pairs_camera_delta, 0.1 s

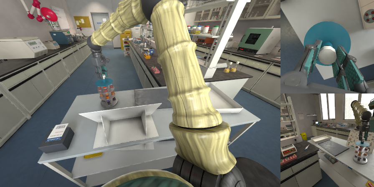R -300 -143 745, -1 81 59, -49 51 -71, 37. Base. Head -37 36. Camera 607, 0 -81 -59

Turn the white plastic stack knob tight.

position x=+0 y=+2 z=+0 rotation rx=-0.5 ry=+21.4 rz=+14.9 grip=-11 | base forward=+0 left=+0 turn_left=+0.0
